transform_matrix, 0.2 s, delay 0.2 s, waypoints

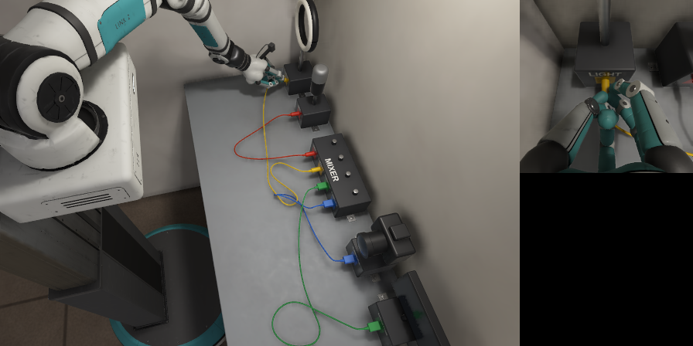R 562 481 47, 73 0 -68, -55 -59 -59, 17, tips 0 17 124, 22 -10 148, 11 -4 142, 13 -17 91, 4 -13 140. Base. Camera 300 -390 936, 11 49 -87, 97 -23 0
matrix: 0.404 -0.553 0.729 0.562 -0.807 -0.590 -0.001 0.481 0.431 -0.588 -0.685 0.047; gripper: 0.017; thumb: 0.000 0.017 0.124; index: 0.022 -0.010 0.148; middle: 0.011 -0.004 0.142; ring: 0.013 -0.017 0.091; little: 0.004 -0.013 0.140
base: 0.000 0.000 0.000

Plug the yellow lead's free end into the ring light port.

matrix: 0.396 -0.559 0.728 0.562 -0.811 -0.585 -0.009 0.480 0.431 -0.588 -0.685 0.047; gripper: 0.016; thumb: 0.000 0.019 0.120; index: 0.018 -0.006 0.147; middle: 0.003 0.006 0.146; ring: 0.013 -0.017 0.093; little: -0.010 0.003 0.147
base: 0.000 0.000 0.001
